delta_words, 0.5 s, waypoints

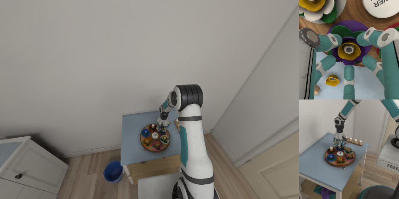R 122 808 562, 0 100 0, -28 0 96, 44, tips 0 -30 147, 30 -10 147, 17 24 146, -18 24 147, -29 -9 146. Base. Camera 873, 0 63 77, 100 0 0

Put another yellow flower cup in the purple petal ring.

R up 6 open 2t500500500i499501500m501502501r499500500l498499501
